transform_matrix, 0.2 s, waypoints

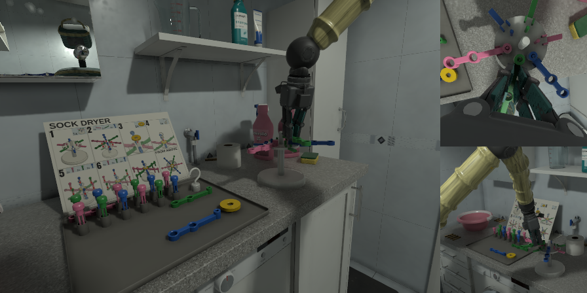R 668 -406 190, 19 -12 -97, -55 -84 -1, 11. Base. Camera 326 224 307, 71 -66 -22, -69 -72 -5
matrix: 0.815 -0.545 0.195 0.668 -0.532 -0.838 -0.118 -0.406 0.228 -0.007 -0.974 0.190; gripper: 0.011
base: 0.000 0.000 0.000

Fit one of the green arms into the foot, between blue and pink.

matrix: 0.811 -0.550 0.199 0.667 -0.536 -0.835 -0.121 -0.407 0.233 -0.008 -0.973 0.180; gripper: 0.000
